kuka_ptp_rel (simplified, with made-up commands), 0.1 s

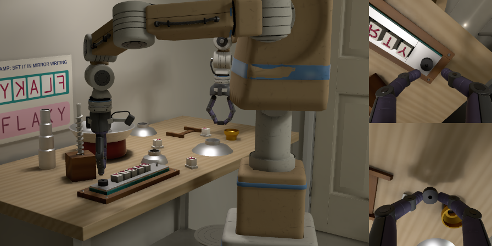R joints 91 96 -118 95 -61 -3 -83, 197 -601 837, 1 -1 -100, -99 14 -1, 21, tips 0 -20 146, 0 18 146. L joints 88 11 -109 70 -71 4 72, 440 164 863, -1 0 -100, -20 98 0, 33, tips 0 26 146, 0 -24 147. Torso joints 540. Base. Camera 19 1517 1280, 15 -97 -21, -99 -15 1

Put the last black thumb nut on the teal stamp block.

R: PTP_REL {A1 -0.44, A2 -1.85, A3 0.71, A4 5.13, A5 -0.64, A6 -2.20, A7 -1.81}
R: GRIP(6.4)
L: PTP_REL {A1 -0.74, A2 -0.20, A3 1.20, A4 -1.20, A5 -0.97, A6 -0.08, A7 8.38}
L: GRIP(35.9)
